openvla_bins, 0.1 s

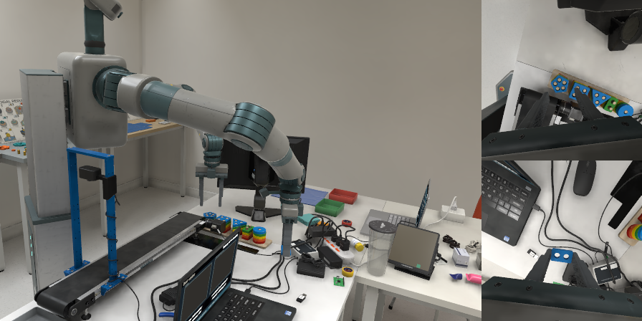R 149 290 1308, -4 96 26, 6 -26 96, 52. L -124 177 1650, -5 96 27, 100 4 3, 65. Base. Camera 732, 5 -96 -26

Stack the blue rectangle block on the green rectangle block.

121 123 145 127 136 130 83 128 128 128 128 128 128 129 128 128 128
